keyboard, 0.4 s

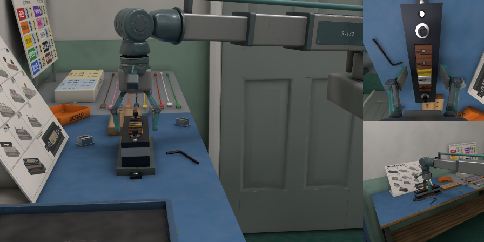R -103 293 1065, 0 100 0, -100 0 -8, 71. Base. Camera 1217, 0 25 97, 100 0 0

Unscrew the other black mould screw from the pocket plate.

> r15 w1 e1 x36
